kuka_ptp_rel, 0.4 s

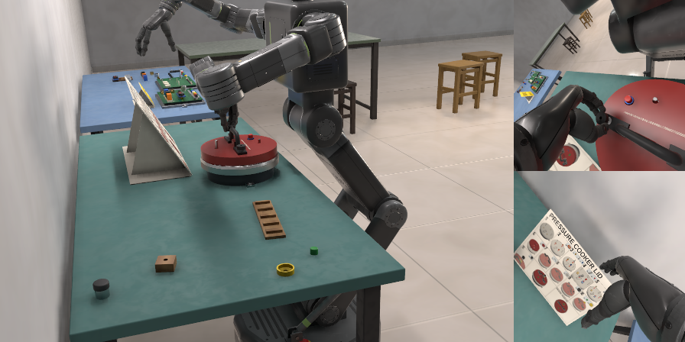R joints 72 83 -46 119 90 -78 16, 393 -347 358, 0 0 -100, 94 34 0, 96, tips 15 -12 123, 21 106 124, 4 106 125, -13 107 122, -28 104 102. L joints 74 18 -93 114 95 -59 -39, 225 -71 137, 0 0 -100, 63 78 0, 19, tips 15 -29 124, 24 -63 125, 7 -62 125, -10 -43 56, -22 -42 51. Torso joints 351. Base. Camera 593 1636 609, -24 -91 -34, -96 27 -5

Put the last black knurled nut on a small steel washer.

L: PTP_REL {A1 -0.97, A2 0.03, A3 -0.63, A4 -0.60, A5 -0.84, A6 0.43, A7 -0.72}
L: GRIP(3.8)
L: SET_thumb({thumb_x 2.3, thumb_y -0.2, thumb_z -0.1})
